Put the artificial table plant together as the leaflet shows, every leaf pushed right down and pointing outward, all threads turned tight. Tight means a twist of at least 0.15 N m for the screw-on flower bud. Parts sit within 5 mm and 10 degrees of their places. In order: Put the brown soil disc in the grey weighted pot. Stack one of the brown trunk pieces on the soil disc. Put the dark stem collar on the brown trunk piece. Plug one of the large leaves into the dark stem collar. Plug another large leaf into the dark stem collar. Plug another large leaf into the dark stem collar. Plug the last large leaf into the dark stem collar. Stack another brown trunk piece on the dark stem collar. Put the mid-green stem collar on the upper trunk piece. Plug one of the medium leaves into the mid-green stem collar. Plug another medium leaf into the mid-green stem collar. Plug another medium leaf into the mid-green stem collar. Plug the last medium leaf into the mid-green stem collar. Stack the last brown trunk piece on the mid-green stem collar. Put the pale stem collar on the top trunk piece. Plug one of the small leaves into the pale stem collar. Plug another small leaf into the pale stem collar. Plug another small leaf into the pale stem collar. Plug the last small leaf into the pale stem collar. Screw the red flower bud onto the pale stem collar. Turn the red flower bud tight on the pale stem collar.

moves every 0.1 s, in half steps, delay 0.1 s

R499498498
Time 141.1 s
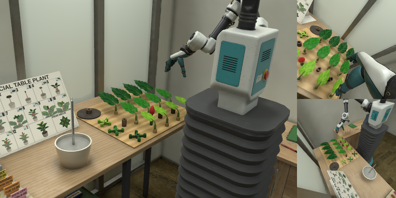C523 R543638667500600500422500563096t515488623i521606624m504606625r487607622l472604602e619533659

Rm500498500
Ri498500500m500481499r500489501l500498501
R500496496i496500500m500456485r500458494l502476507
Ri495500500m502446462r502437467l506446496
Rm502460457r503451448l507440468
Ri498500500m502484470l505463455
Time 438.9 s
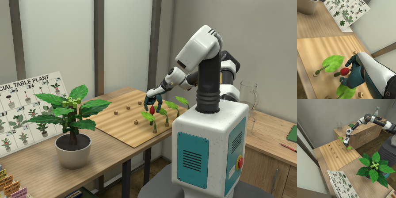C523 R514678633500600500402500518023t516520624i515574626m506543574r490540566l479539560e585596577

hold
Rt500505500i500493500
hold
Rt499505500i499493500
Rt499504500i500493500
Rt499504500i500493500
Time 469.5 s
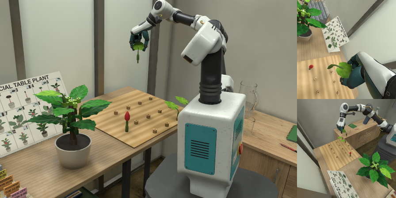C523 R492600640499600507400499500022t515520624i515569625m507544564r490542557l478541552e570566584

hold
hold
R502496496
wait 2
B499500503
R502498496 B498500511
B496501524
B493501537
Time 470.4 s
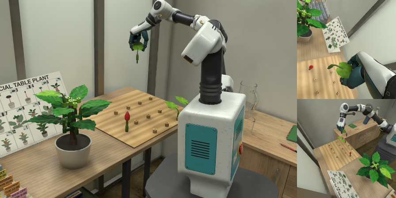C523 R490600639499600507400499499022t515520624i515569625m507544564r490542557l478541552e569566584

B490501549
B488502559
B487502566
B486502573
B485501577
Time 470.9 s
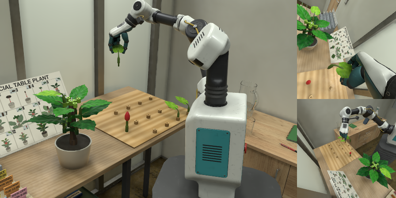C523 R468600624498600507401499483022t515520624i515569625m507544564r490542557l478541552e553566582

B485501579
B485501577
B486502573
B487502567
B488502561
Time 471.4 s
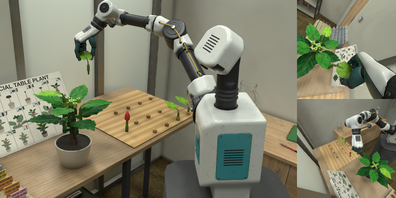C523 R433600586496600506411499454022t515520624i515569625m507544564r490542557l478541552e528566573

B490501551
B492501540
B495501527
B498500514
hold
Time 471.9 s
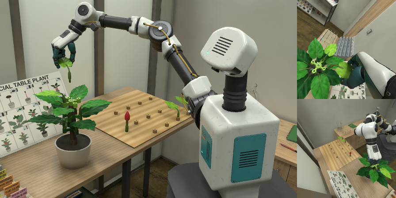C523 R419600560495600505421499439022t515520624i515569625m507544564r490542557l478541552e515567564

hold
hold
R505494497
hold
hold
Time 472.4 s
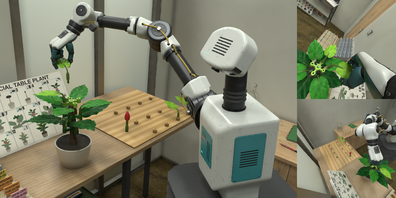C523 R418600559495600505421499438022t515520624i515569625m507544564r490542557l478541552e515566564

hold
R503498498
R501508497497500499500
R501522497
R497540495498498497500
R496550493504498495500
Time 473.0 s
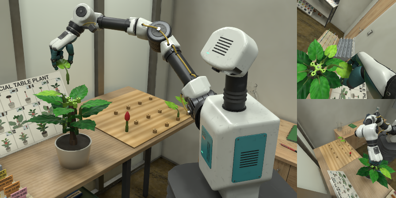C523 R418602559495600504421499438022t515520624i515569625m507544564r490542557l478541552e515567564

R496548493506498494500
R498536494505498497500
R501518494
hold
R503496498500500500500
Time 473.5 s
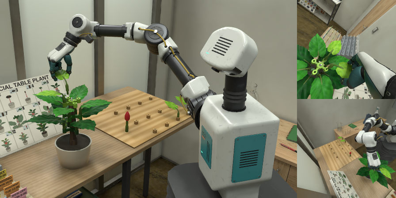C523 R417613558499600507422503437022t515520624i515569625m507544564r490542557l478541552e513570565

hold
R503496498
R503498498
R503504498502500499500
R504506500
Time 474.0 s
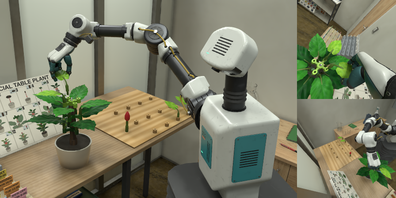C523 R417613558499600507422503437022t515520624i515569625m507544564r490542557l478541552e512570565

R503506498
R503502498
R503502498
R504504500
R504504500
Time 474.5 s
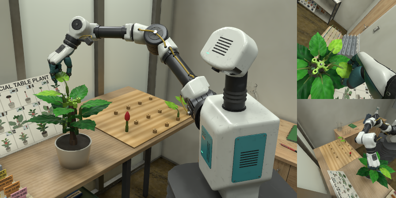C523 R417615558500600507422504437022t515520624i515569625m507544564r490542557l478541552e512570565

R503504498
R503506498
R503508498
R503508498
R505508497500498500500
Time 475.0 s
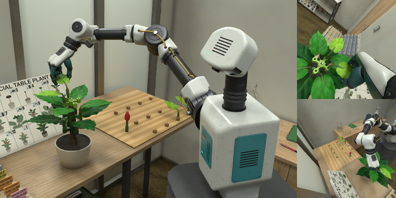C523 R417617559500600507422504437022t515520624i515569625m507544564r490542557l478541552e512571566

R505508497
R504508495
R502506496500498500500
R503504498
R503500498
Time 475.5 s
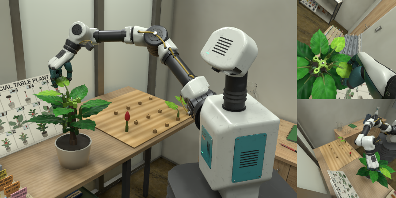C523 R417620558500600507423504436022t515520624i515569625m507544564r490542557l478541552e512572566

R503498498
hold
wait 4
R502496496
hold
hold
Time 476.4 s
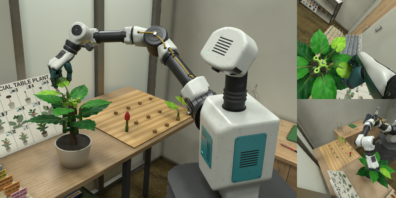C523 R417620558500600507424504436022t515520624i515569625m507544564r490542557l478541552e512572566

hold
Rt500505499i501496499r500501500
Rt500502500i500499500r500501500
Rt500499500i500501500r500499500
Rt500496500i500503500r500499500
Rt500495500i500504500
Rt501484500i500518500m500499504r500500503l500499503
Rt501489500i500515500m500500506r500500504
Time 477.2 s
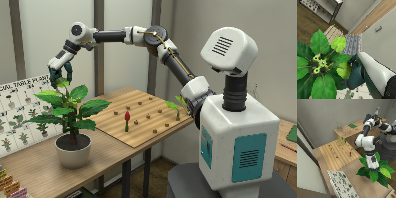C523 R417620558500600507424504436029t514515624i515574625m507544565r490541558l478541552e512572566

Ri500510500m500500506r500499503
Rm500500505r500500502l500500502
Rm500499504r500500502
R503494498t500501500r500500502l500500502
R503478498r500500502
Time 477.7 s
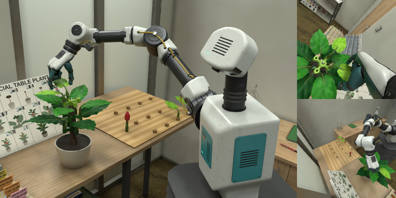C523 R417620558500600507423504436045t515505624i515587625m507543573r490541562l478540556e512572566

R503456498500498500500r500500502l501500502
R507430493500494500500r500500502
R510418489498486501500r500500502
R512430485498480501500l500499501
R513456483498476501500
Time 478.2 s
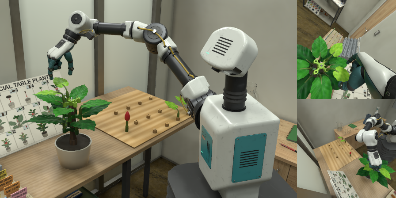C523 R418607557499600506427503431044t515506624i515587625m507543574r490541565l479540558e511569563

R509480487500482500500
R506492494
hold
hold
hold
B499499497
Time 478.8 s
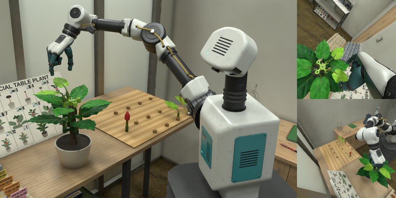C523 R419604555498600506435503424044t515506624i515587625m507543574r490541566l478539559e510568561

B495495487
B490489472
B485484458
B481479446
B477476436
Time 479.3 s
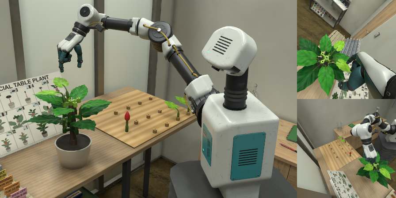C523 R428604571499600506429504430044t515506624i515587625m507543574r490541566l478539559e520568570

B475474429
R502494492500500500500 B473473425
B473473426
R503496493 B474474430
B477476436
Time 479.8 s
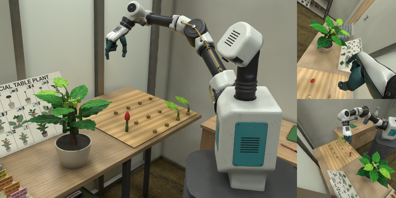C523 R466604616500600506415503448044t515506624i515587625m507543574r490541566l478539559e559568596

B480479444
B485484456
B490489471
B495494485
hold
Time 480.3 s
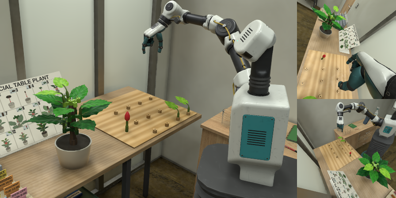C523 R510604648501600506406503467044t515506624i515587625m507543574r490541566l478539559e591568607

hold
hold
hold
hold
hold
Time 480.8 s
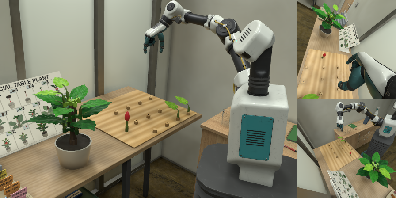C523 R510604648502600506405503468044t515506624i515587625m507543574r490541566l478539559e592568608

hold
hold
R509514499500496500500
R521536503500490500500
R537568510498482501500
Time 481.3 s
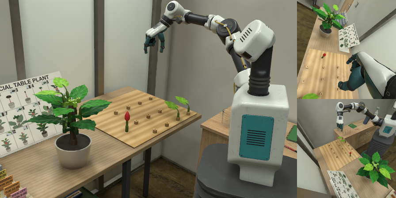C523 R511605649501600506406503467044t515506624i515587625m507543574r490541566l478539559e593568608

R549592514498476501500
R557614516498470501500
R563628517498468501500
R566634517498468501500
R568634518498468501500
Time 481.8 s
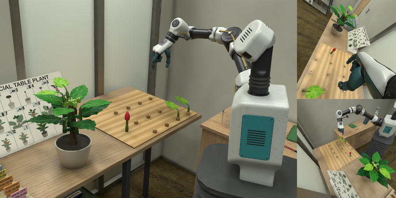C523 R522629653499600504414502448044t515506624i515587625m507543574r490541566l478539559e601580615

R567632516498468501500
R566632517498470501500
R559624515498474501500
R549612514498478501500
R530586507
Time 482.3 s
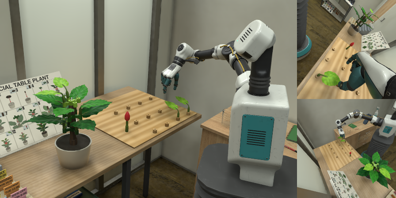C523 R538662658497600502430500428044t515506624i515587625m507543574r490541566l478539559e605596621

R514560500
R504530495
hold
hold
hold
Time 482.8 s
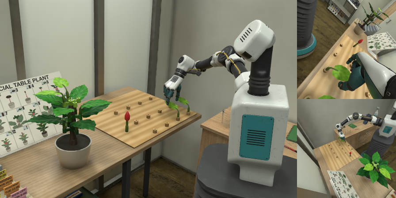C523 R541676659497600501434499425044t515506624i515587625m507543574r490541566l478539559e602601622

hold
R500514496502498499500
R500532496
R501544494
R502542496
R502526496
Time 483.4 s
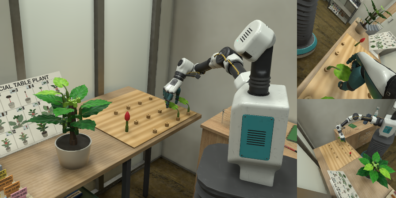C523 R541682659498600502435500424044t515506624i515587625m507543574r490541566l478539559e600602622

hold
R502496496
hold
hold
hold
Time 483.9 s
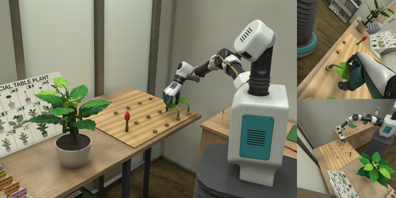C523 R541686659498600502435500424044t515506624i515587625m507543574r490541566l478539559e598604622

Rt500506500i500494500
Rt500512500i500488500
Rt500512500i500488500
Rt500510500i500488500
Rt500509500i500490500
Rt500508500i500495500
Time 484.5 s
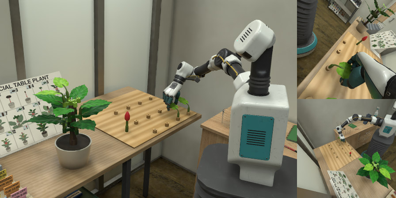C523 R541686659498600502435500424024t515519624i515574625m507543574r490541566l478539559e598604622

Rt500500499
Rt500503499i501493498m500500498r500500497l501500498
Rt501503499m500500497
R502490496t501508499i501492498m500500497r500500497l501501497
R502486496i501494499m500500497r500500497
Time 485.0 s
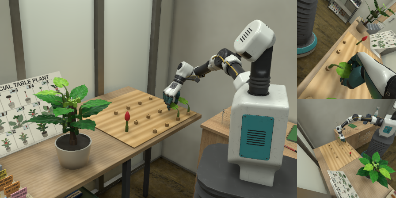C523 R541686659498600502435500424021t515520624i515569625m507543572r490541563l479539557e598604622

R502482496t500508499m500500497l500500498
R502484496t500506500m500500497r500500497l500500498
R502488496
Rt500506499m500500497r500501497l500501498
hold
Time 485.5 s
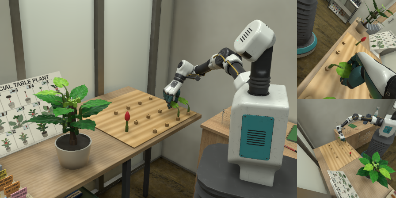C523 R541683659497600502435500424021t515520624i516569625m507543567r490541560l479540554e599603622

R501494494
Rm500501499r500501499l500501499
hold
R502488496
R502472496
R502448496
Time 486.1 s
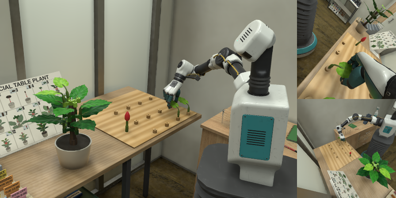C523 R541683659497600502435500424020t515521624i516569625m507544565r490542557l478542552e600603622

R502422496
R502402489503488501500
R502388477507470503500
R502398463509450504500
R504420457512436507500
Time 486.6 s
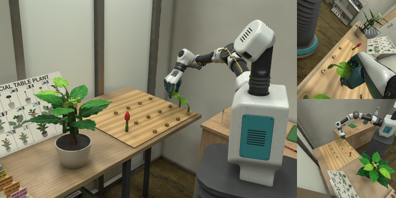C523 R541665658496600504441501419020t515521624i516569625m507544565r490542557l478542552e604597621

R507444455513426506500
R511456458513424506500
R516458461513422506500
R517458468513424506500
R519458474512424504500
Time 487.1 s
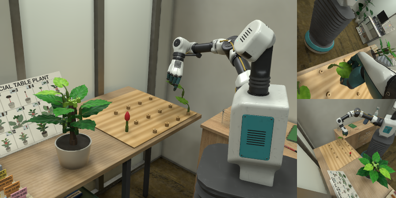C523 R542652650487599510489509401020t515521624i516569625m507544565r490542557l478542552e604588619

R518460477512422504500
R520460483509424504500
R520460487511424502500
R521458492511424502500
R517458494511424502500
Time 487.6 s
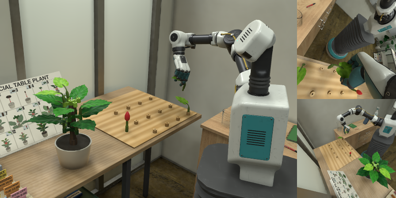C523 R546642645476597508550519415020t515521624i516569625m507544565r490542557l478542552e604580616

R515458498510422501500t502506500i500494500
R513458501512422500500
R510458505512422500500
R506456506511424498500
R504456507511424498500
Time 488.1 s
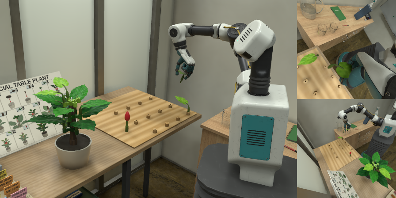C523 R549633645472596500590526464022t516520624i515570626m507544565r490542557l478542552e605572612

R502454506512424497500t500507499
R498454504512424497500
R495452503511422495500
R491452501510424494500
R490452499512424492500
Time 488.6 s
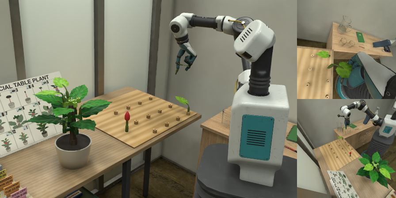C523 R549622647477597491591525534021t517521624i515570626m507544565r490542557l478542552e608564607

R488450496512424492500t499506499
R488450493511424491500
R490448488512424490500
R490448485513424487500
R490448480513428487500
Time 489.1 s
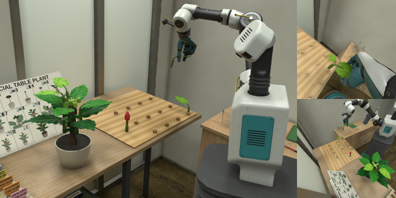C523 R547612646489599489558515580021t516520624i515569626m507544565r490542557l478542552e613558601

R493452478512432485500
R496458479510442486500
R500468481510458489500
R501480487506474494500
hold
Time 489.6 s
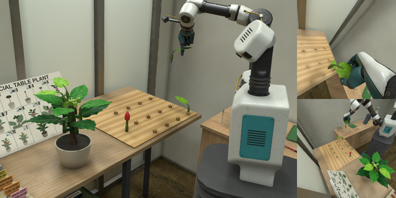C523 R546601642506600499505501600021t515520624i515569626m507544565r490542557l478542552e619554596

R500494496
hold
hold
hold
B501502506
B504504518
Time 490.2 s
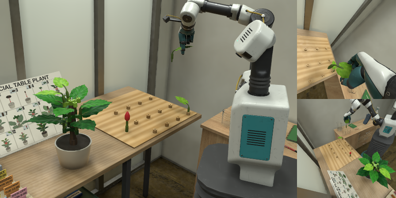C523 R546600642507600500500500600021t515520624i515569626m507544565r490542557l478542552e620554596

B507507531
B509510543
B511514554
B513516563
B514518570
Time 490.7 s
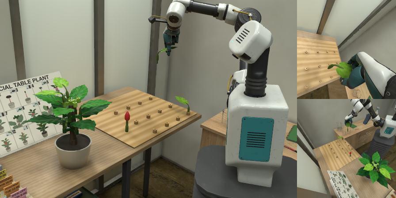C523 R523600631506600500487500599021t515520624i515569626m507544565r490542557l478542552e602554594

B515518575
B516519577
B516519578
B515519575
B514518571
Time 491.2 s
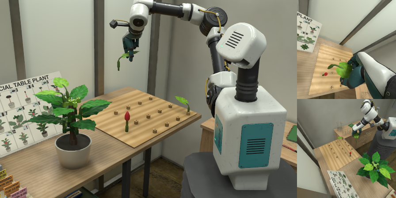C523 R483600601506600502463500593021t515520624i515569626m507544565r490542557l478542552e565554584

B513516565
B511514556
B509511546
B507508533
B505505520
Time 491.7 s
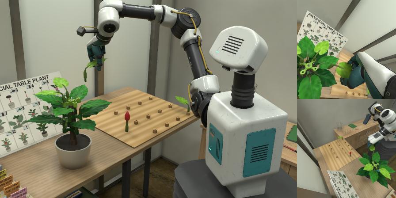C523 R452600563506600504442500582021t515520624i515569626m507544565r490542557l478542552e537554568

hold
hold
hold
hold
hold
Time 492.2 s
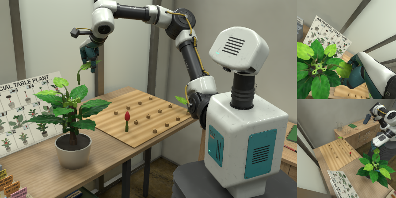C523 R447600555505600504438500579021t515520624i515569626m507544565r490542557l478542552e533554565

R501498497
R498506501502498503500
R497518507502496503500
R493536507502494499500
R492548505499496491500
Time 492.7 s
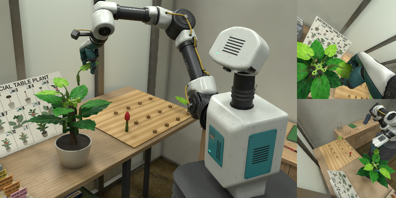C523 R446602556504600505437499578021t515520624i515569626m507544565r490542557l478542552e533555566

R489546502498498489500
R493534500499500491500
R497516499500500496500
R502504499
hold
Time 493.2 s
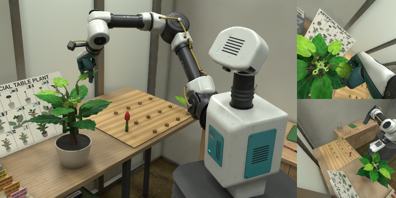C523 R444611557511599504436504577021t515520624i515569626m507544565r490542557l478542552e528559567

hold
R503498498
R503502498
R503504498
R503504498
